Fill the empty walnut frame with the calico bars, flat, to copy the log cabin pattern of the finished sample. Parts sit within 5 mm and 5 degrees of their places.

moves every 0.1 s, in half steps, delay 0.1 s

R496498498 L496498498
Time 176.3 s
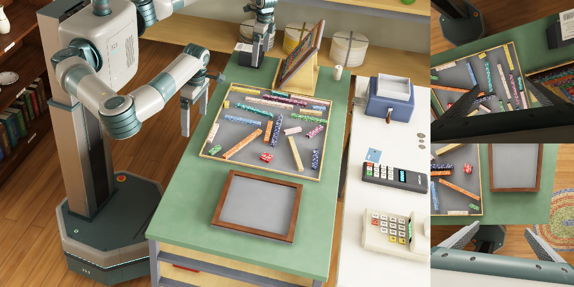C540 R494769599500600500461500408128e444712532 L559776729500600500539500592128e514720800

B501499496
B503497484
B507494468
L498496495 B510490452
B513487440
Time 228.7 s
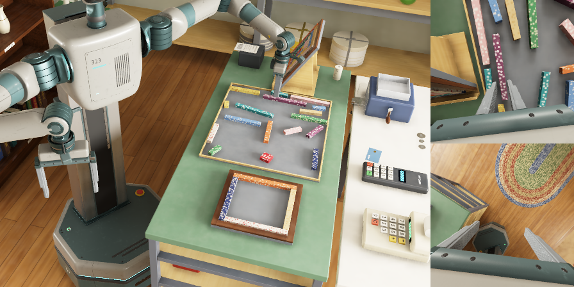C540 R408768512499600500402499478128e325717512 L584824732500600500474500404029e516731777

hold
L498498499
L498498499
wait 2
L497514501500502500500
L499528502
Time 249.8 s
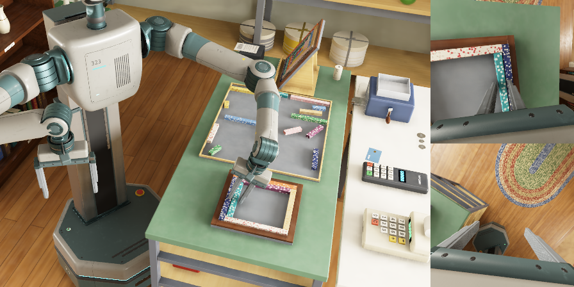C540 R408769512500600500402500478128e325718512 L533827568470595508408469523029e552746647

L495496504
L506498501
L517484502
L524460510
L539438524500496500500
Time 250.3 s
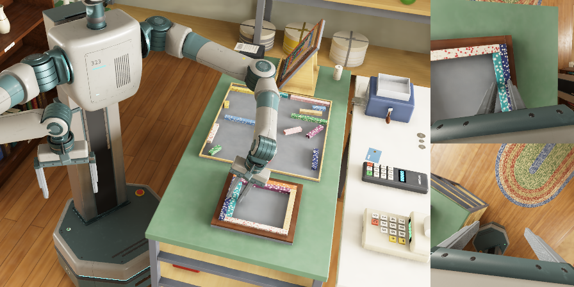C540 R408769512500600500402500478128e325718512 L532826568470595508408469523029e552746647

L560426546501490498500
L583432567505482496497
L602444581505476494500
L610462592508470493500e526464576
L615476596507468490500e524472582
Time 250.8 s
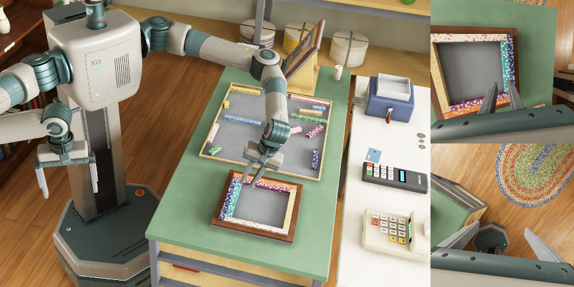C540 R408769512500600500402500478128e325718512 L545814577472596507406471515026e556739657

L612488602507466490500
L611494604507466490500
L608498609507466490500
L606498610507466490500
L604498613507466490500
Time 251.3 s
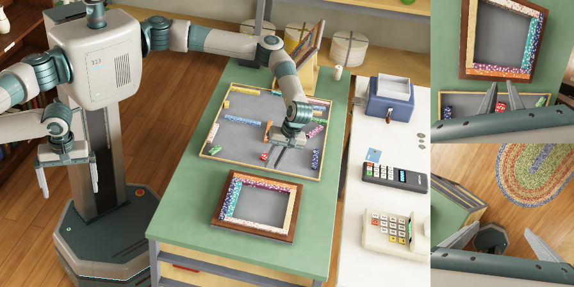C540 R408769512500600500402500478128e325718512 L567811597476597505403477491026e561735676

L600498616507464490500
L597498619507464490500
L594500620505466491500
L590500622505466491500e498492575
L587500625505466491500e496490570
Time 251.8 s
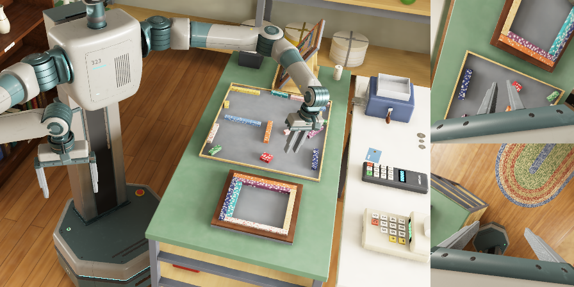C540 R408769512500600500402500478128e325718512 L588811621481598504407483467026e561734693

L581498627505464491500
L581496628505464491500
L576498633505466491500
L573498634505466491500
L568498636503466490500
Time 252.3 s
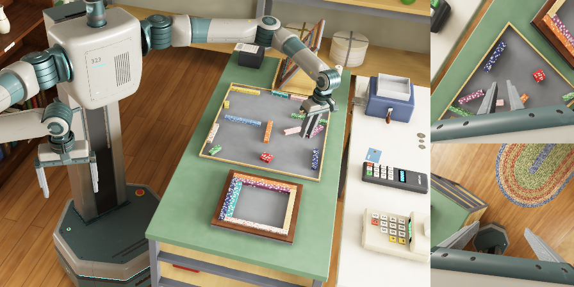C540 R408769512499600500402500478128e325717512 L605811646485599503417489445026e560732709

L564498635503464490500
L560498638503464490500
L557498639503464490500
L555498640502464492500
L551498643502466492500
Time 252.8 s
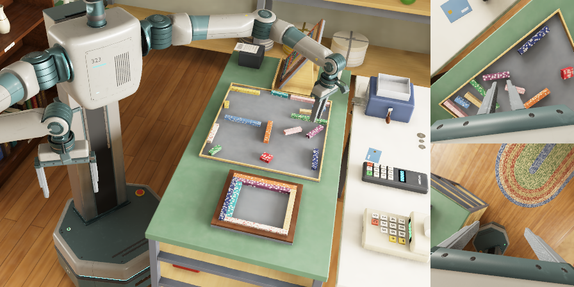C540 R408768512499600500402500478128e325718512 L618812674491600502433495426026e556732723

L546498644502466492500
L543500645500466491500
L538506645500464491500
L534516645500464491500
L530528636500466491500
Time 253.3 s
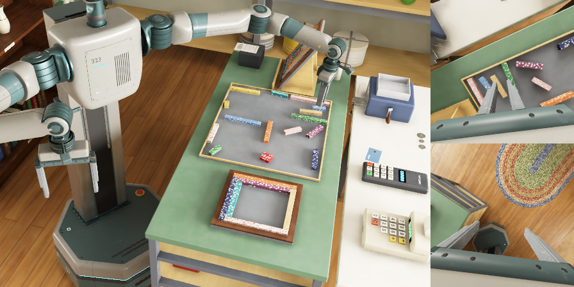C540 R408768512499600500402500478128e325718512 L628812703495600500453498412026e552732734

L523540622501470494500
L518546597501478494500
L510550568500486496500
L505540538
L502524519
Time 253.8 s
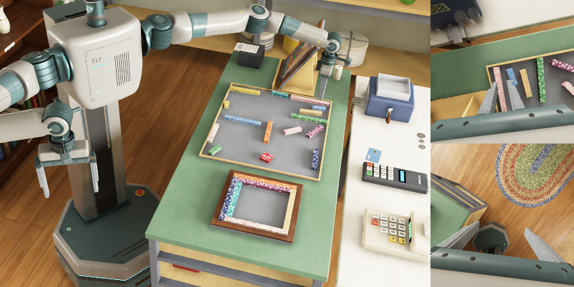C540 R408768512499600500402499478128e325718512 L632820727499600500471499404026e550735737

L499508506
hold
hold
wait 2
L496496498
L495496497
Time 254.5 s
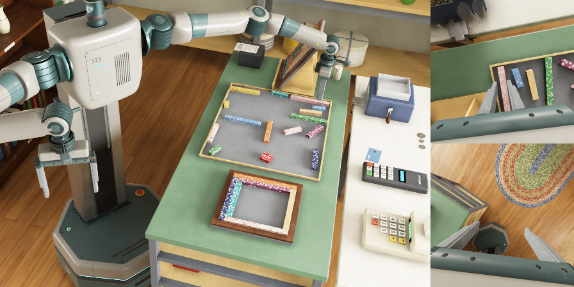C540 R408768512499600500402499478128e325718512 L633824729500600500472500404026e550736737

hold
hold
hold
L496514498
L497528496
L497536496
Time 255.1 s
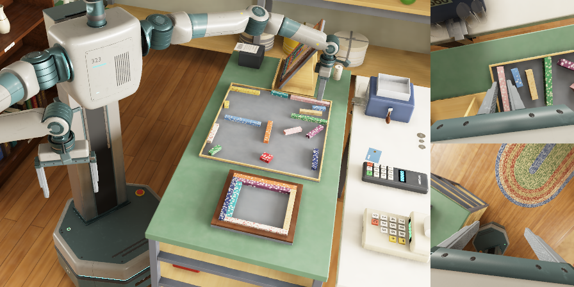C540 R408768512499600500402499478128e325718512 L633824729500600500472500404026e550736737

L496530498
L496518500
hold
L497500501
hold
